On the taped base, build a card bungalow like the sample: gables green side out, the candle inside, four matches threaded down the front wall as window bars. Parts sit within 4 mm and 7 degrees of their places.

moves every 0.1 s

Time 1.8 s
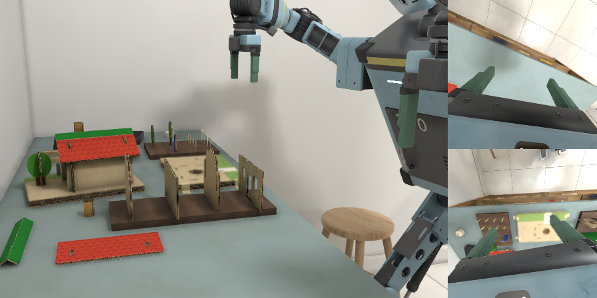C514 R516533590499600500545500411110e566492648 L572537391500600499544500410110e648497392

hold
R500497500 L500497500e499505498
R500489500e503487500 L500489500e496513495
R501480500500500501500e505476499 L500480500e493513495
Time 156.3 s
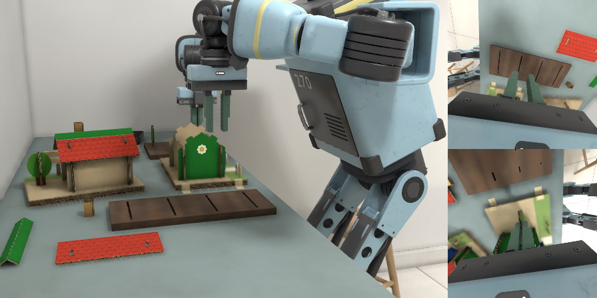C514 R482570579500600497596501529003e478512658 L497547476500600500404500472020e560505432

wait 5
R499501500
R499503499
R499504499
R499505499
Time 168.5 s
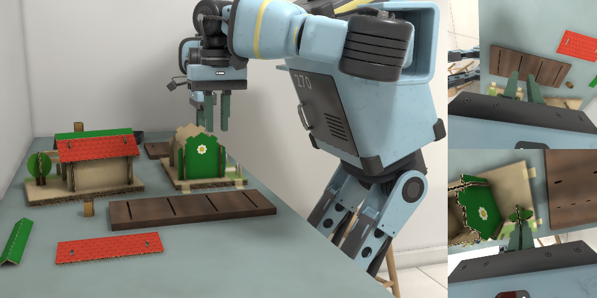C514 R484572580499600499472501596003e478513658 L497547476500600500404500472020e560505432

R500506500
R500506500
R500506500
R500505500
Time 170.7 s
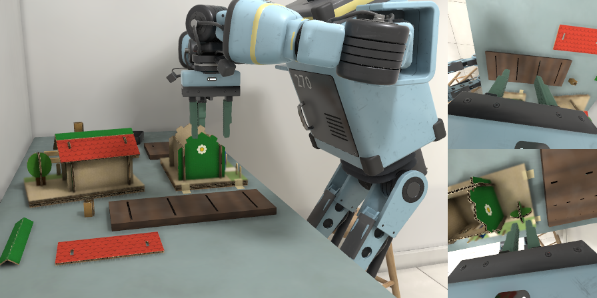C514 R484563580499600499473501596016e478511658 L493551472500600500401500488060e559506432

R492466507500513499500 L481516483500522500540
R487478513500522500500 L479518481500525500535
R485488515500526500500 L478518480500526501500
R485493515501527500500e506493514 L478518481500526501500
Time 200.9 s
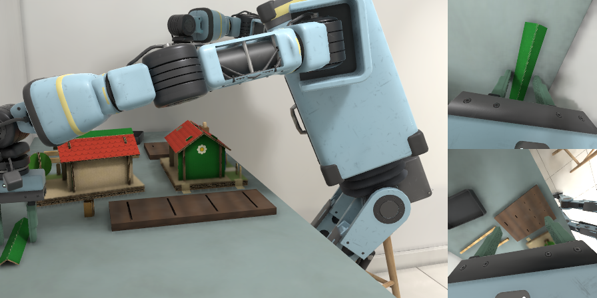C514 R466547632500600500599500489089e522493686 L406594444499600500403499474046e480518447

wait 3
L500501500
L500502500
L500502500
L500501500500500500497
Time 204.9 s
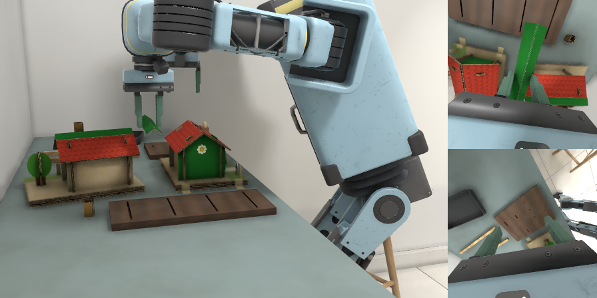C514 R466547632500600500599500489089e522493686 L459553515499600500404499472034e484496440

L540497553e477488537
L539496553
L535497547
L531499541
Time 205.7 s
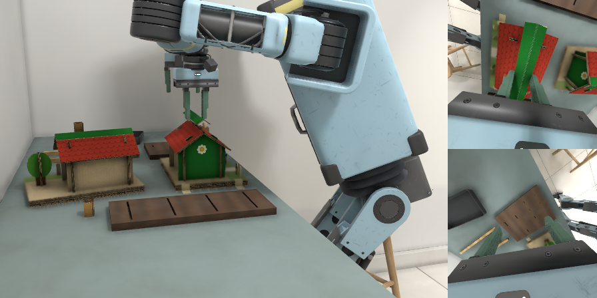C514 R466547632500600500599500489089e522493686 L483555546499600500404499472034e470492470

L502509502
L500505501
hold
hold
hold
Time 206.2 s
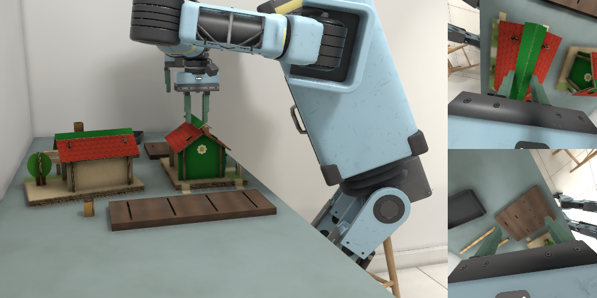C514 R466547632500600500599500489089e522493686 L483557547499600500404499471034e469494471

hold
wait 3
L499504500
L498507500e500500501
L499508500500501500500
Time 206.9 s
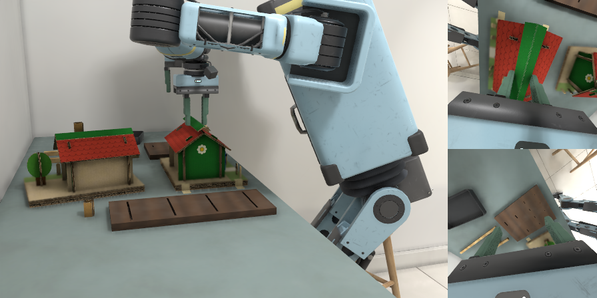C514 R466547632500600500599500489089e522493686 L482558547499600500404499472034e469494471

L500506500
L501504500
hold
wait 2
L500502500
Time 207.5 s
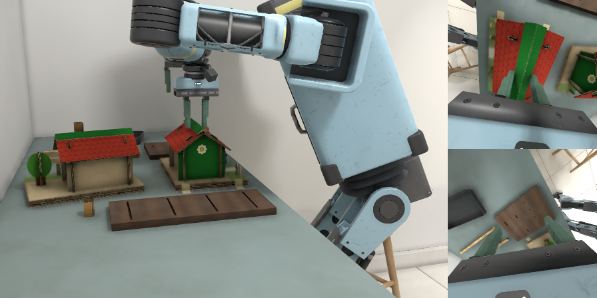C514 R466547632500600500599500489089e522493686 L483560547499600500404499472034e469495472

L500504500
L500505500
L500504500
L500503500
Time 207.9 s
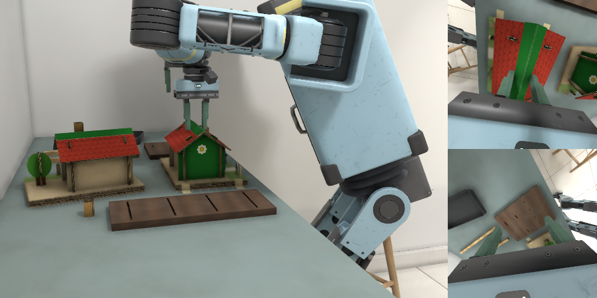C514 R466547632500600500599500489089e522493686 L482561547499600500404499472034e469495472

L500500500
hold
hold
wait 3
L500500500500500500512
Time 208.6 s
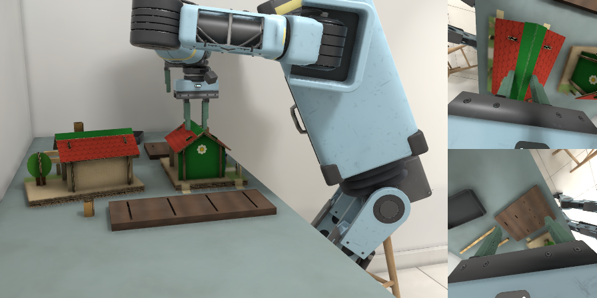C514 R466547632500600500599500489089e522493686 L482561547499600500404499472033e469496472

hold
hold
hold
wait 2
L500492500
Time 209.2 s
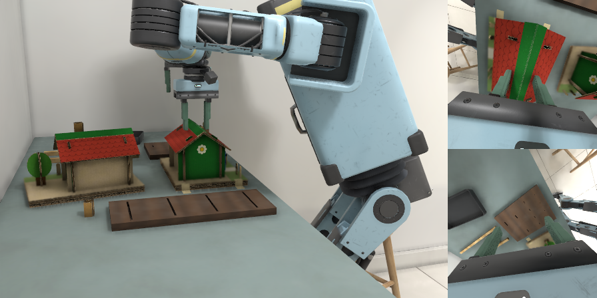C514 R466547632500600500599500489089e522493686 L482561547499600500404499472045e469496472

L498484498500500500496
L491482488
L482486476
L472495464500501500500
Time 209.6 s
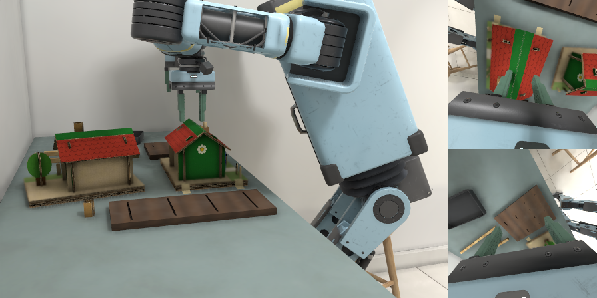C514 R466547632500600500599500489089e522493686 L479555542499600500404499472041e471493465

L465503455500502500500
L462508452500502500500e520507456
L462509452500502500500e521506461
L462509452500502500500e521508465
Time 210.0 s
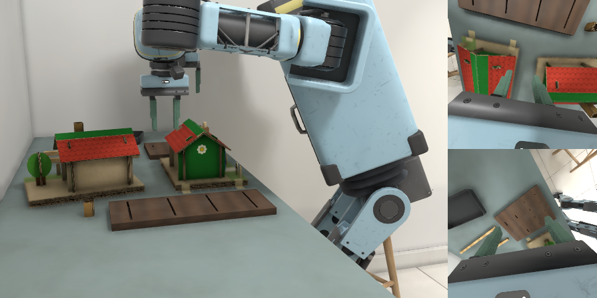C514 R466547632500600500599500489089e522493686 L463557522499600500403499475041e480496446

L463510452500502500500e520508470
L463513452500502500500e518507476
L463515453500502501500
L464518454
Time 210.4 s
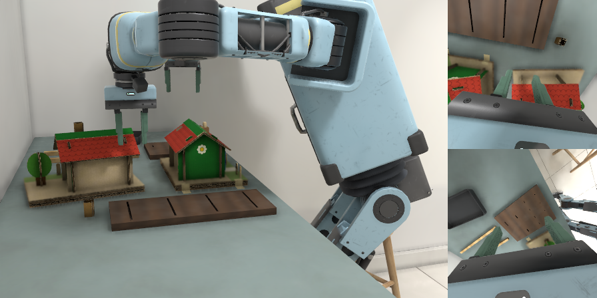C514 R466547632500600500599500489089e522492686 L447562501499600501402500478041e488499435

L466522456499502500500
L468522461
L473522466500501501500
L480521475500501501500
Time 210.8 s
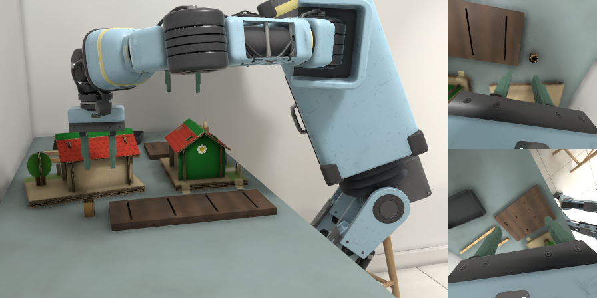C514 R466547632500600500599500489089e522492686 L433572484500600501402500480041e490504432

L486521481e499505501
L491517490
L496512496
L499508499
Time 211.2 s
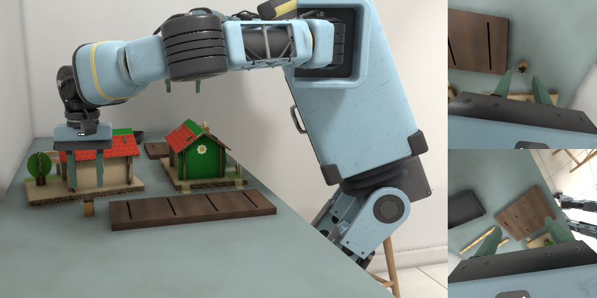C514 R466547632500600500599500489089e522492686 L429579478500600500402500481041e490506433

L500505500
hold
hold
hold
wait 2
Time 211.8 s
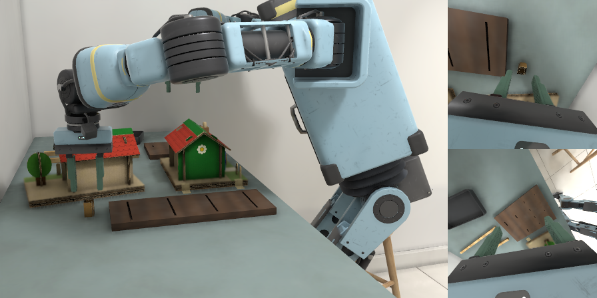C514 R466547632500600500599500489089e522492686 L429580478499600500402499481041e490507433

L501510499500498500489
L501520498500497500500
L501521499500498500500
L500515500500499500500
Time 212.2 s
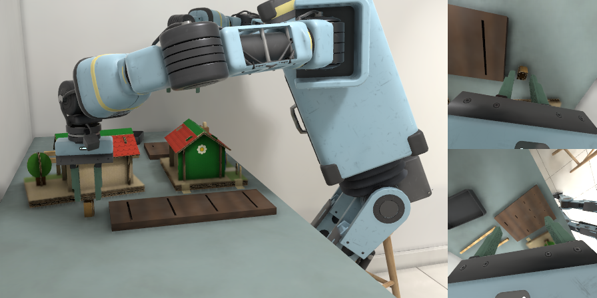C514 R466547632500600500599500489089e522493686 L429586478499600500402499478030e489510434

L500510500
L500506500
L500504500
L500503500
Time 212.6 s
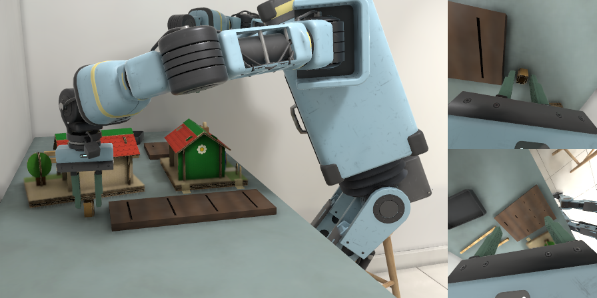C514 R466547632500600500599500489089e522492686 L429590478499600500403499477030e489511434

hold
hold
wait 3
L500500500500500500497
L500500500500500500496
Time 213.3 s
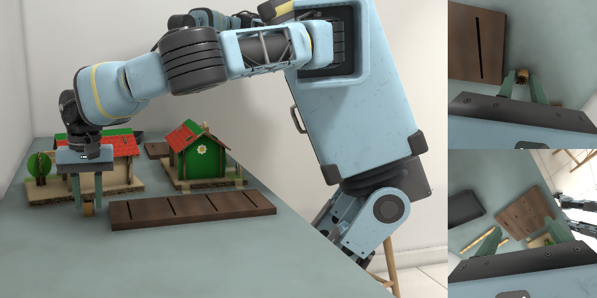C514 R466547632500600500599500489089e522493686 L429590478499600500403499477028e489511434

hold
L500500500500500500497
hold
L500500500500500500497
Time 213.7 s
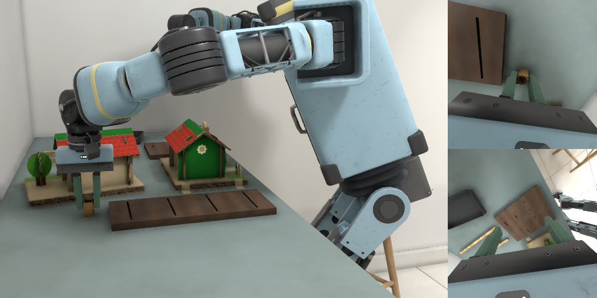C514 R466547632500600500599500489089e522493686 L429590478499600500403499477023e489511434

hold
L500500500500500500497
hold
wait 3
L500492500
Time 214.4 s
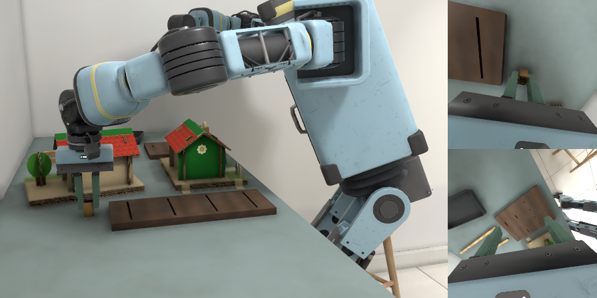C514 R466547632500600500599500489089e522493686 L429590478500600500403500477020e489511434

L501483501
L506474508e503487496
L513469517500499500500e502485497
L521464529e501484498
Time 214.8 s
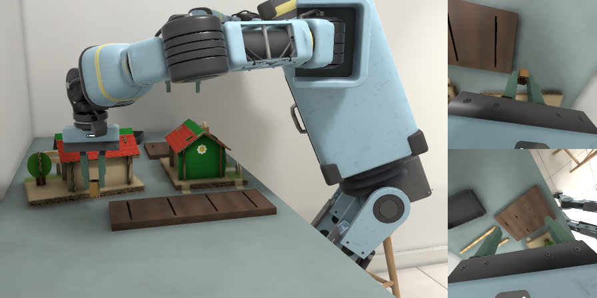C514 R466547632500600500599500489089e522492686 L433578483499600500403499477020e490507433

L527462537e498485502
L530462541e496485504
L531463542500499500500e493485508
L533469543e490487512
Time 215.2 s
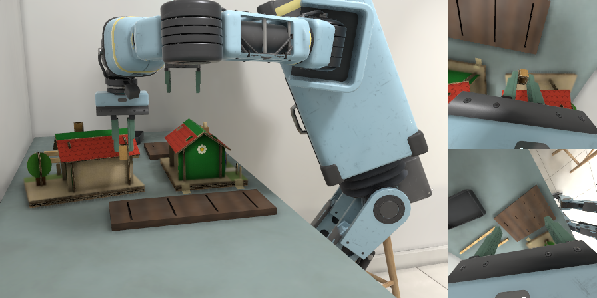C514 R466547632500600500599500489089e522493686 L446562501498600500403498476020e488500435

L533471546500499499500e486485518
L535478548e482487525
L536481550501499499500e481488529
L537485550e480489534
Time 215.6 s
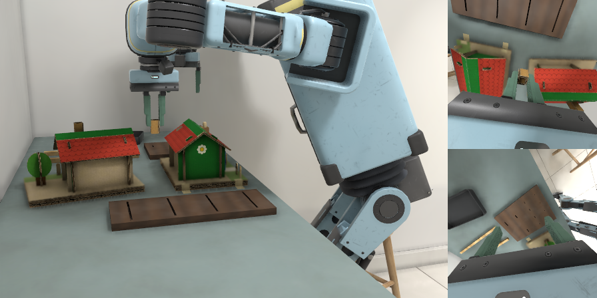C514 R466547632500600500599500489089e522492686 L461552522499600500403499474020e481494444

L537488550500499500500e479490539
L537489550500499500500e480488544
L537489550e483486547
L534492545500499499500
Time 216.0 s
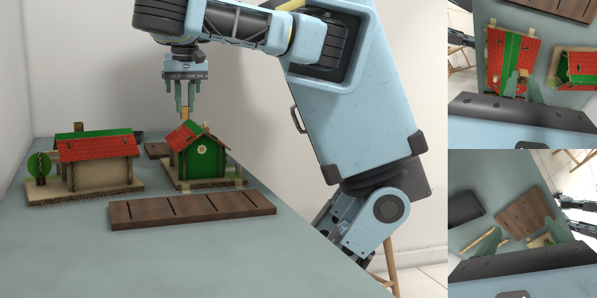C514 R466547632500600500599500489089e522493686 L478548543499600500404499474020e473489463

L530494540
L524501532501499499500
L518504525501499500500
L511508515
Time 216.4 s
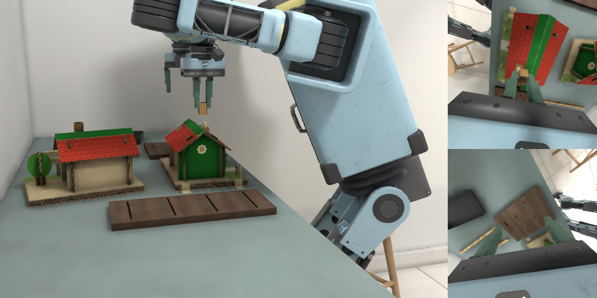C514 R466547632500600500599500489089e522492686 L487548556499600500404499472020e469487480

L505510507
L501508502
L500505500
hold
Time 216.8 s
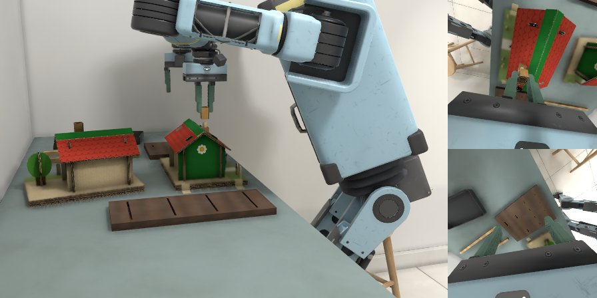C514 R466547632500600500599500489089e522492686 L488551557499600500404499472020e468489482

L500501500
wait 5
L500501500
L500502500
L500504501
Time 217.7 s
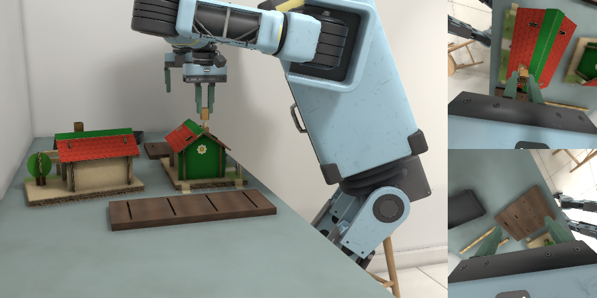C514 R466547632500600500599500489089e522492686 L488552557499600500404499472020e468490482

L500505501
L500505500
L500504500e500498501
L500505500
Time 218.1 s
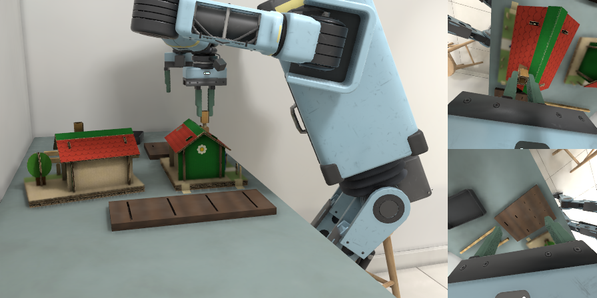C514 R466547632500600500599500489089e522492686 L488554557499600500404500472020e468490483

L500505500
L500504500
L500505500
L500505500
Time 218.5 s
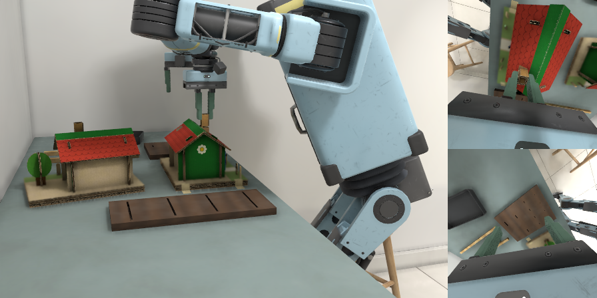C514 R466547632500600500599500489089e522493686 L488556557499600500404499472020e468491483

L500505500
L500504500
hold
L500500500
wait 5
L500500499500500500511
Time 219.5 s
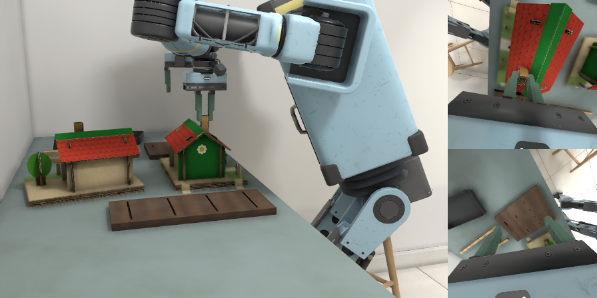C514 R466547632500600500599500489089e522493686 L488557557499600500404499472020e468492483

hold
L500500500
hold
hold
hold
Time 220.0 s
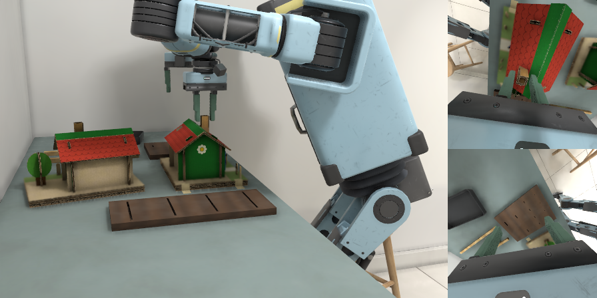C514 R466547632500600500599500489089e522493686 L488557557499600500404499472031e468492483

L500488500
L499478497500500500540
L495477483500500500540
L490482466500500500540
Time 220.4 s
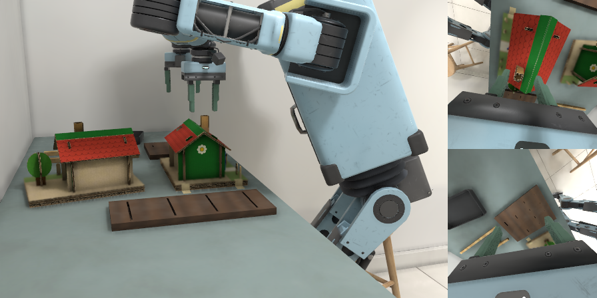C514 R466547633500600500599500489089e522493686 L486549552499600500404499472059e469488479

L485489452500500500528
L483497444e518503439
L483500441e525503438
L484500440
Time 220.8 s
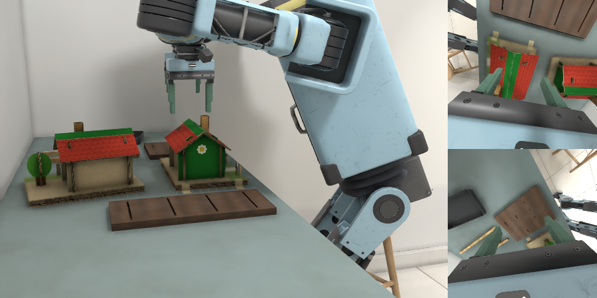C514 R466547632500600500599500489089e522492686 L479547528499600501404499472080e477489454

L487500441
L491502440
L495499439
L499499438499499500500
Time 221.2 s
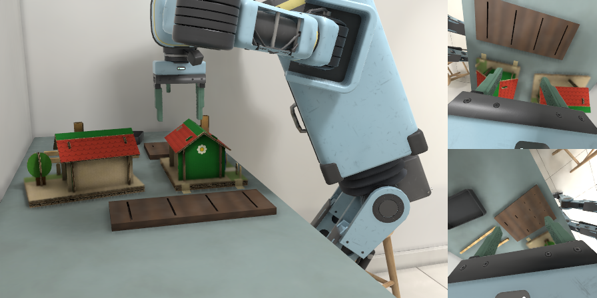C514 R466547632500600500599500489089e522492686 L476547502499600501404500472080e494494429

L503500439
L506500440
L507500445
L507500452
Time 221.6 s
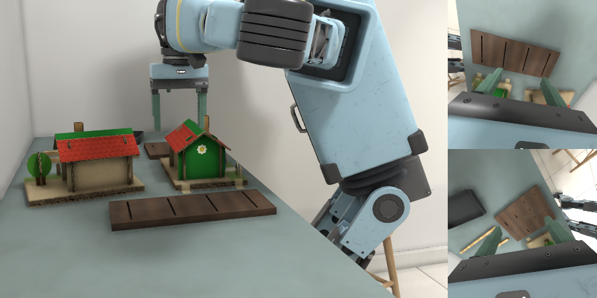C514 R466547632500600500599500489089e522492686 L479547477499600500404499471080e519499414

L506500460
L505500468
L504500478
L502500484e514506497
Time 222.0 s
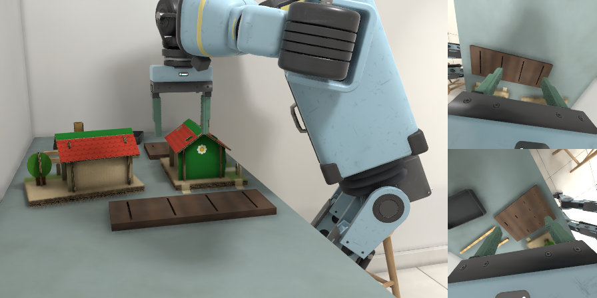C514 R466547632500600500599500489089e522492686 L481547464499600500404499471080e533502409

L502500486e512506498
L502500486e513505498
L501499491e509501499
Le503500500
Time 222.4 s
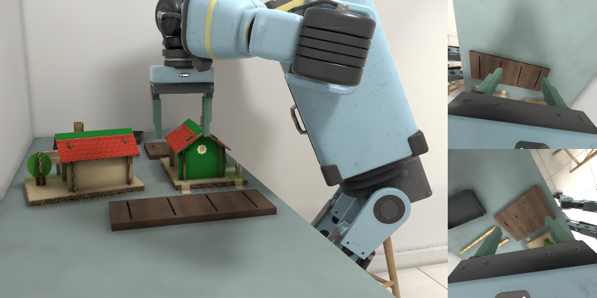C514 R466547632500600500599500489089e522493686 L481547460499600500404499471080e538504408

hold
hold
hold
hold
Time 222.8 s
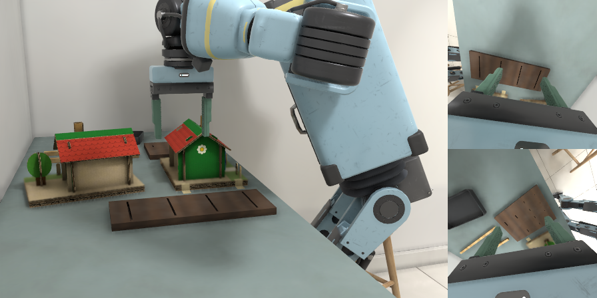C514 R466547632500600500599500489089e522493686 L481547460499600500404499471080e538504408

hold
hold
hold
hold
